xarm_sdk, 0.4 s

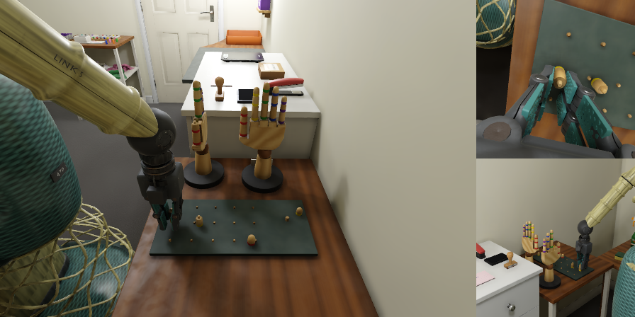R 527 -134 50, 1 0 -100, 100 -4 1, 16. Base. Camera 674 -525 506, 2 81 -58, 100 -1 2
arm.set_servo_cartesian([527.4, -134.4, 50.5, 179.6, -0.2, 87.9])
arm.set_gripper_position(122)
base.move(0.0, 0.0, 0.0)

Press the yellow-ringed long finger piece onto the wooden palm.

arm.set_servo_cartesian([527.3, -133.6, 126.5, 179.5, -0.3, 87.9])
arm.set_gripper_position(3)
base.move(-0.1, 0.0, 0.0)
